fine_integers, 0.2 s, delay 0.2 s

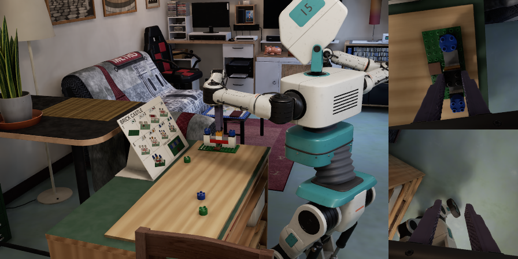R 280 -370 194, 0 0 -100, -63 -78 0, 44. L 564 76 121, 0 0 -100, 52 -86 0, 31. Base. Camera -897 1406 803, 74 -59 -33, -64 -77 -4
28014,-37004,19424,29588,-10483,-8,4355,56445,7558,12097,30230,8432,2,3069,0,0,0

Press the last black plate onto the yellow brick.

28036,-36998,19412,29588,-10484,-5,4355,56452,7564,11512,30233,8439,-6,19,-1,4,4
